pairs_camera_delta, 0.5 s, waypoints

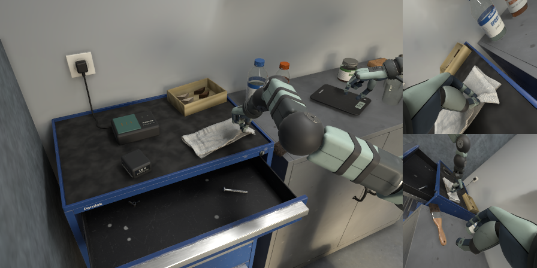R 504 -132 1051, -31 70 64, -92 -39 -1, 18, tips 13 18 104, 13 61 106, 5 37 63, -8 34 55. L 140 -21 1085, -1 78 63, 50 55 -67, 0, tips 12 -31 105, 14 -43 106, 6 -37 53, -8 -34 49. Camera 806, 0 -79 -61

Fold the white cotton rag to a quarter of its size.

R: position x=+0 y=+0 z=+1 rotation rx=+0.0 ry=+0.0 rz=+0.0 thumb thumb_x=+0 thumb_y=+0 thumb_z=+0 index index_x=+0 index_y=+0 index_z=+0 middle middle_x=+0 middle_y=+0 middle_z=-1 ring ring_x=+0 ring_y=+0 ring_z=+0 | L: position x=-6 y=-22 z=+25 grip=+1 thumb thumb_x=+5 thumb_y=-32 thumb_z=-17 index index_x=+7 index_y=+31 index_z=-19 middle middle_x=+0 middle_y=+0 middle_z=+0 ring ring_x=+0 ring_y=-1 ring_z=-1
